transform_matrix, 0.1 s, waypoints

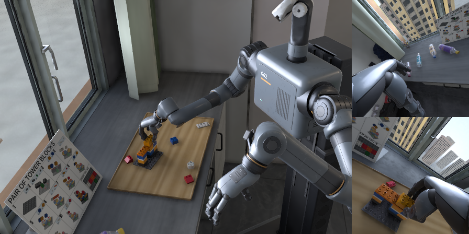R 477 -445 106, 1 -1 -100, 64 -77 1, 25, tips 17 25 123, 25 67 124, 6 67 125, -14 43 56. L 511 326 424, 0 0 -100, -100 0 0, 96, tips 17 13 122, 29 -106 123, 6 -107 125, -18 -107 121. Base. Camera 899 954 1240, -31 -76 -58, -91 42 -7
right matrix: 0.772 0.635 0.015 0.477 0.636 -0.772 -0.006 -0.445 0.008 0.014 -1.000 0.106; gripper: 0.025; thumb: 0.017 0.025 0.123; index: 0.025 0.067 0.124; middle: 0.006 0.067 0.125; ring: -0.014 0.043 0.056
left matrix: 0.000 -1.000 -0.001 0.511 -1.000 0.000 -0.001 0.326 0.001 0.001 -1.000 0.424; gripper: 0.096; thumb: 0.017 0.013 0.122; index: 0.029 -0.106 0.123; middle: 0.006 -0.107 0.125; ring: -0.018 -0.107 0.121
base: 0.000 0.000 0.000

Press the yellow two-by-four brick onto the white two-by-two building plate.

right matrix: 0.778 0.628 0.009 0.477 0.628 -0.778 0.002 -0.443 0.009 0.004 -1.000 0.104; gripper: 0.011; thumb: 0.021 0.059 0.110; index: 0.024 0.049 0.119; middle: 0.006 0.049 0.117; ring: -0.013 0.042 0.057
left matrix: 0.000 -1.000 -0.001 0.512 -1.000 0.000 -0.001 0.325 0.001 0.001 -1.000 0.423
